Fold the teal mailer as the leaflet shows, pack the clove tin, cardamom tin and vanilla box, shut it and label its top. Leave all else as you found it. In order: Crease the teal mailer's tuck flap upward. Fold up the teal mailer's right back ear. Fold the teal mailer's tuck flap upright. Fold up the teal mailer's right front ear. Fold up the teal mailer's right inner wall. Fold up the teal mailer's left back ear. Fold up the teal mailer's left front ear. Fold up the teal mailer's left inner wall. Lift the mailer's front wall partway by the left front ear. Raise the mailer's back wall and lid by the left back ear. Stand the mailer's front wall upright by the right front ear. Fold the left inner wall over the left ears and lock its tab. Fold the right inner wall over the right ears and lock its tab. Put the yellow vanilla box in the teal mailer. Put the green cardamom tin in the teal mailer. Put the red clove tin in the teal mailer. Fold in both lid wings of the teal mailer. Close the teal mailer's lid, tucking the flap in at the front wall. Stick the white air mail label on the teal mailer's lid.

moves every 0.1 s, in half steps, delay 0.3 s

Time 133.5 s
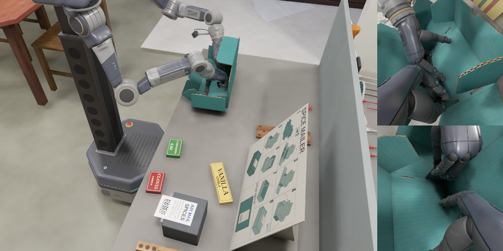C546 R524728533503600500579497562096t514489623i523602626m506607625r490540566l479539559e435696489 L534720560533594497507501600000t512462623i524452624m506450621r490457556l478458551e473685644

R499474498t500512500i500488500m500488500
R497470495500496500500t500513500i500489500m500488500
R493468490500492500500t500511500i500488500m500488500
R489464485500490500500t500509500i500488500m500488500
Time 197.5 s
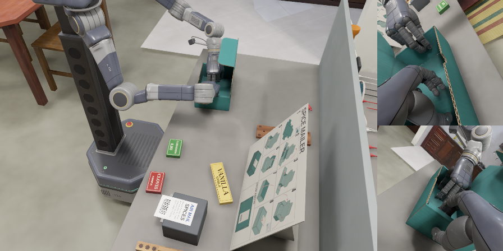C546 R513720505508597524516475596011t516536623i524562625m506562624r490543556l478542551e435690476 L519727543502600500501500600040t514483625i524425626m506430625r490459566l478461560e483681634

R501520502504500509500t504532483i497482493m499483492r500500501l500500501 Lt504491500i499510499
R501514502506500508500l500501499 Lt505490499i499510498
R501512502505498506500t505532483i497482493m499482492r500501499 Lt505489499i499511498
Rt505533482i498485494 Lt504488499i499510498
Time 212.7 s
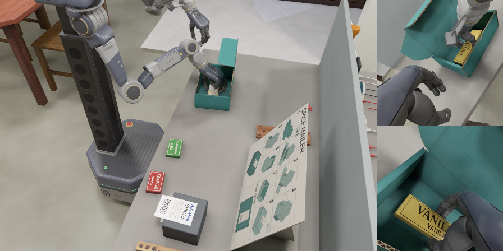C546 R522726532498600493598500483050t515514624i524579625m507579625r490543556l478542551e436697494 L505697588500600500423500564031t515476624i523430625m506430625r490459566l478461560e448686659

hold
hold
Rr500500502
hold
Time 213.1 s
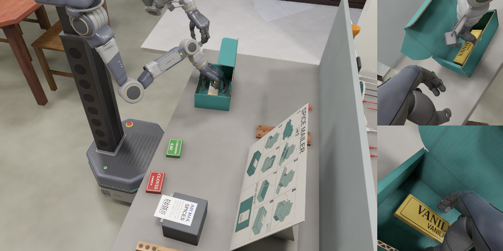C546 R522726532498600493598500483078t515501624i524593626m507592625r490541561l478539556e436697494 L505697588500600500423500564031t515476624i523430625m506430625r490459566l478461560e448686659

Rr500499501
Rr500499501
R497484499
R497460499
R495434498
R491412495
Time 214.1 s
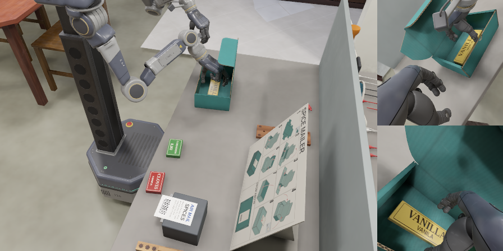C546 R521713531499600493598500483078t515500624i524593626m507593625r490540566l479539559e441694493 L505697588500600500423500564031t515476624i523430625m506430625r490459566l478461560e448686659

R439490416506506499500
R444496411504504500500
R449500409
R453502407
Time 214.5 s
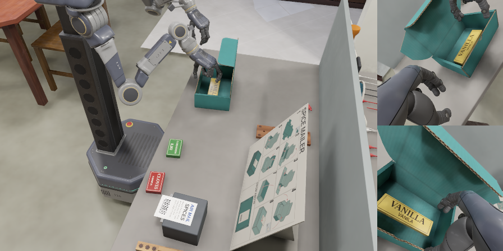C546 R511701519500600497597500477078t515500624i524593626m507593625r490540566l479539559e433697490 L505697587500600500423500564031t515476624i523430625m506430625r490459566l478461560e447686659

R457502405500500500500
R458502405500498500500
R460502404
R460502404500498500500
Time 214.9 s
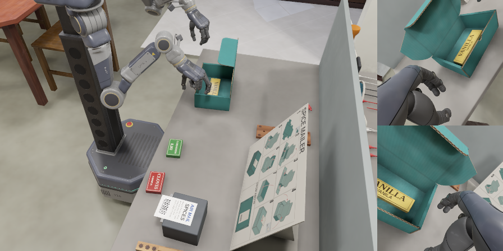C546 R499701499500600500597500476078t515500624i524593626m507593625r490540566l479539559e418702493 L505697587500600500423500564031t515476624i523430625m506430625r490459566l478461560e447686659

R461502406500498500500e486498489
R461504406500498500500
R460506404498496501500
R460510404
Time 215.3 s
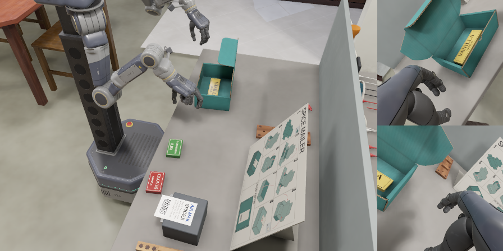C546 R491702478500600500597500477078t515500624i524593626m507593625r490540566l479539559e411703496 L505697587500600500423500564031t515476624i523430625m506430625r490459566l478461560e447686659

R463526416500498500500
R471552432
R481566458
R492564484
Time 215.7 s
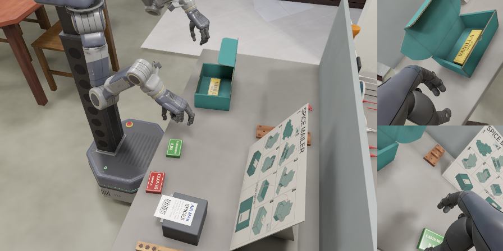C546 R482703457500600500598500479078t515500624i524593626m507593625r490540566l479539559e409702492 L505697587500600500423500564031t515476624i523430625m506430625r490459566l478461560e447686659

R497544497
R498518501
hold
R499500503
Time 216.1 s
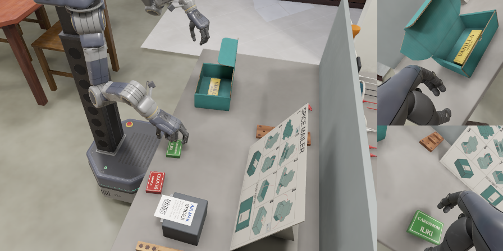C546 R478716446500600501598500480078t515500624i524593626m507593625r490540566l479539559e407703496 L505697587500600500423500564031t515476624i523430625m506430625r490459566l478461560e448686659

hold
R502506499500494500500t500506500i500496500m500495500
R509520496500486500500
R511530495500488500500i500496500m500495500
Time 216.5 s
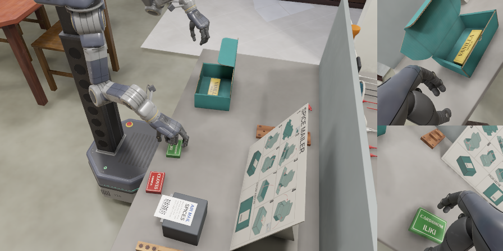C546 R478719446500600500598500480078t515500624i524593626m507593625r490540566l479539559e407704498 L505697587500600500423500564031t515476624i523430625m506430625r490459566l478461560e448686659

R505532497500494500500t500505500i500496500m500495500
R500528500t500505500i500496500m500495500
R498518501t500505500i500496500m500495500
R497508499t500505500i500496500m500495500
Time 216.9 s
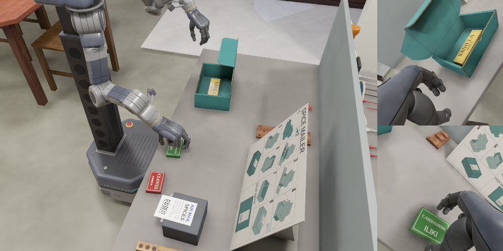C546 R480723446500600500599500487068t515505624i524589626m507588625r490540566l479539559e407703497 L505697587500600500423500564031t515476624i523430625m506430625r490459566l478461560e448686659

Rt500504500i500495500m500495500
R498500501t500504500i500495500m500495500
Rt500504500i500495500m500495500
Rt500499500i500495500m499500500
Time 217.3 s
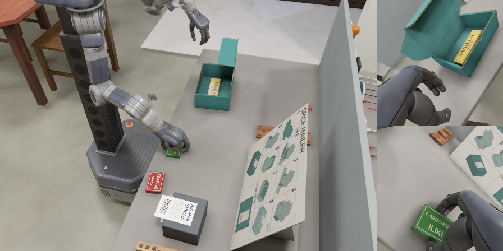C546 R480727446500600500599500487057t515511624i524584626m507582625r490540566l479539559e407704498 L505697587500600500423500564031t515476624i523430625m506430625r490459566l478461560e448686659

Ri500495500
Rt500504500i500499500m500497499
Rt501513499i499497500m500494499r500500498l500501498
Rt501520498i499494499m500491498r500500497l501500497
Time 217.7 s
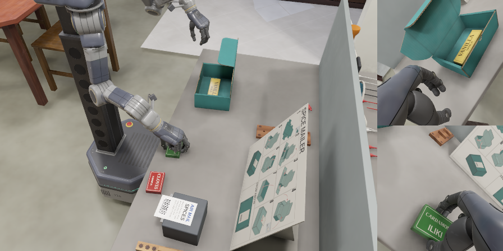C546 R480727446500600500599500487052t515512624i524578626m506579626r490540566l479539559e407704499 L505697587500600500423500564031t515476624i523430625m506430625r490459566l478461560e448686659

Rt501519497i499492499l501500497
Rt501518497i499491498m500490498r500500497l501500497
Rr500500497
Rl500500498
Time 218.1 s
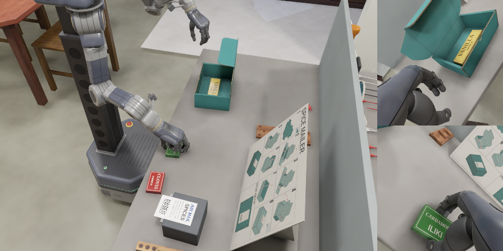C546 R480727446500600500599500487049t515514624i524578626m506578625r490540564l479539558e407704499 L505697587500600500423500564031t515476624i523430625m506430625r490459566l478461560e448686659

Rm500490498r500500497l500500498
hold
Rr500501497l500501498
hold
R499500503
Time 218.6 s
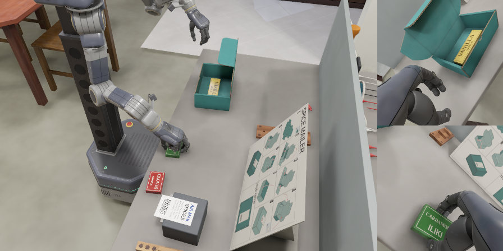C546 R480727446500600500599500487049t515514624i523578625m506577625r490540560l479539554e407704499 L505697587500600500423500564031t515476624i523430625m506430625r490459566l478461560e448686659

R499496503r499501499l500501499
R498474501
R498448501
R501424506t500519497r500501499l500501499
R504408514e508488450
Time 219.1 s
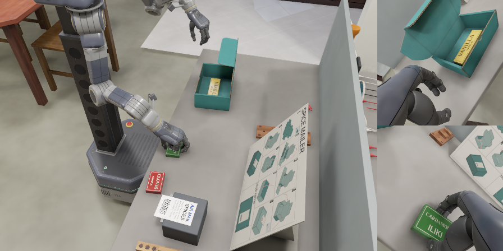C546 R480727446500600500599500487049t516514624i523578625m506577625r490541557l479540552e407704499 L505697587500600500423500564031t515476624i523430625m506430625r490459566l478461560e448686659

R516418539
R526438565
R534462583500502500500
R538480593
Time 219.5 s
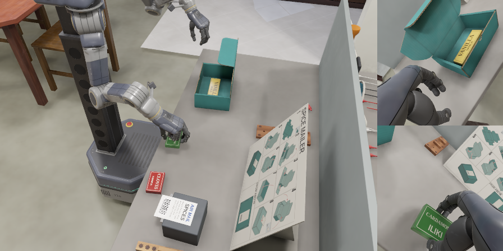C546 R481712447500600500599500487048t515514624i523578625m506577625r490542556l478542551e408702491 L505697587500600500423500564031t515476624i523430625m506430625r490459566l478461560e448686659

R539490594
R539494594
R539498594
R539498594502502499500
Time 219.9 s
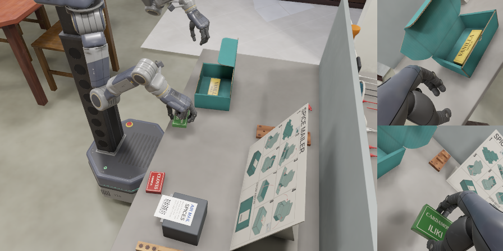C546 R488703464500600500599500486048t515514624i523578625m506577625r490542556l478542551e411702491 L505697587500600500423500564031t515476624i523430625m506430625r490459566l478461560e447686659

R538496597e526494490
R538496597e535492484
R538498593500502500500e544488486
R538498593e552486489
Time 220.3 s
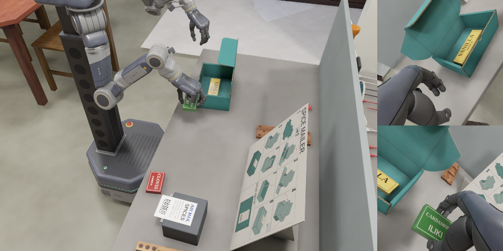C546 R497702485500600500599500486048t515514624i523578625m506577625r490542556l478542551e415702492 L505697587500600500423500564031t515476624i523430625m506430625r490459566l478461560e448686659

R539496594e560482492
R540498596e565480499
R539498594501502497500e570476508
R537496595
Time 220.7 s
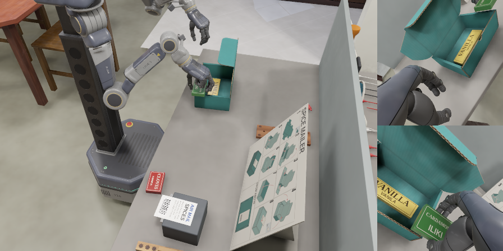C546 R506701506499600500599501484048t515514624i523578625m506577625r490542556l478542551e424699489 L505697587500600500423500564031t515476624i523430625m506430625r490459566l478461560e447686659

R536498593500502500500
R536500589
R530508570
R520516544
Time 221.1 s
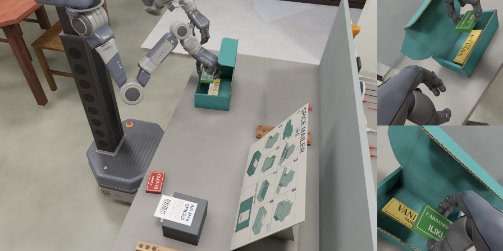C546 R515701528500600500599500484048t515514624i523578625m506577625r490542556l478542551e440694491 L505697587500600500423500564031t515476624i523430625m506430625r490459566l478461560e448686659

R509512520
hold
hold
hold
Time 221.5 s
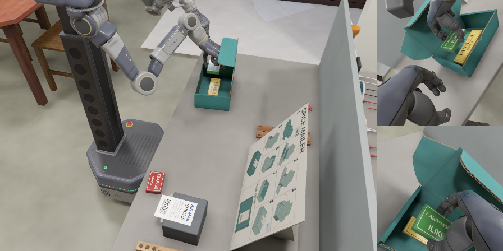C546 R522703543499600499599501483048t515514624i523578625m506577625r490542556l478542551e450690497 L505697588500600500423500564031t515476624i523430625m506430625r490459566l478461560e448686659

hold
hold
R497498497
hold
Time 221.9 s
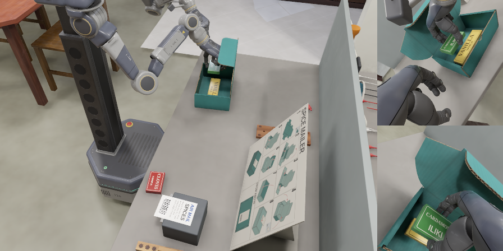C546 R523704544500600500599500483048t515514624i523578625m506577625r490542556l478542551e450690497 L505697588500600500423500564031t515476624i523430625m506430625r490459566l478461560e448686659

R498498496500502500500
hold
Rt502518497i500492499m499490497r500501499
hold
R499512498
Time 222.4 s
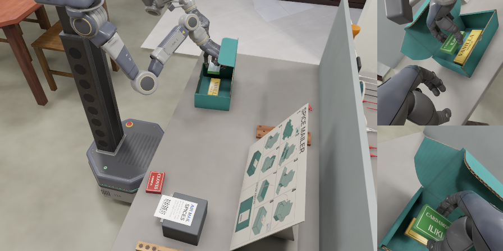C546 R523704544500600500598500482048t515514624i523578625m506577625r490542556l478542551e450690497 L505697588500600500423500564031t515476624i523430625m506430625r490459566l478461560e448686659

R505536497
R505562497
R503586497e463520495
R499578498e467518495
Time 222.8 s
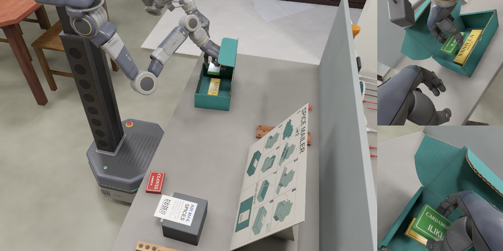C546 R523706544500600500598500482048t516514624i524577625m505577625r490543556l478542551e449690497 L505697588500600500423500564031t515476624i523430625m506430625r490459566l478461560e448686659

R497544499
R497514499
hold
Rt500519497
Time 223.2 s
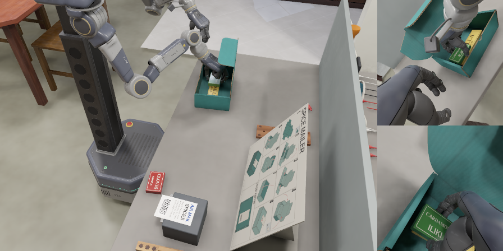C546 R524722543499600500598501482048t516514624i524577625m505577625r490543556l478542551e443694497 L505697587500600500423500564031t515476624i523430625m506430625r490459566l478461560e447686659

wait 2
Rt500509499i500496500m500495499
Rt501500500i500499500m500499500
Rt500498500i500501500m500501500
Rt500498500i500503500m500503500
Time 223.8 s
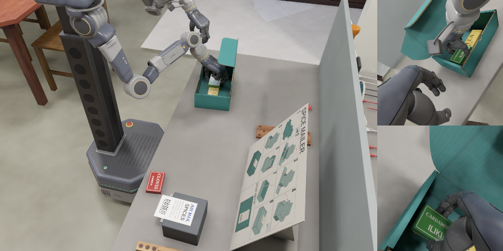C546 R524723543500600500598500482048t516514624i524578625m505577625r490543556l478542551e442694497 L505697588500600500423500564031t515476624i523430625m506430625r490459566l478461560e447686659

Rt500497500i500504500m500504500
Rt500493500i500508500m500508500r500499502l500499501
Rt499490500i500512500m500512500r500496503l501498505
Rr500498506l500499504
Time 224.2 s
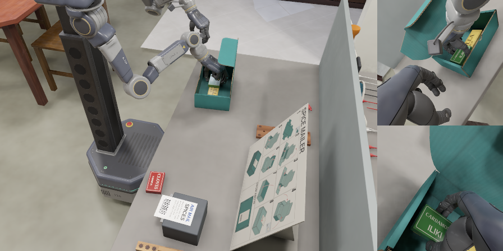C546 R524723543500600500598500482054t516511624i524580625m506579625r490543556l478542551e442694497 L505697588500600500423500564031t515476624i523430625m506430625r490459566l478461560e447686659

Rm501506500r500499504l501498504
Rr500500503l501499504
Rr500500502l501499504
Rr500500502
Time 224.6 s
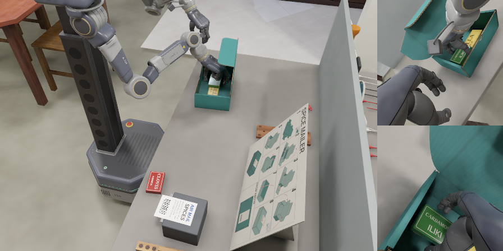C546 R524723543500600500598500482075t515502624i524592625m506591625r490540560l478540555e442694497 L505697588500600500423500564031t515476624i523430625m506430625r490459566l478461560e447686659

Rr500500502
R497496499r500500502l500500501
R497482499r500500502
R496458500r500500502
R490434492
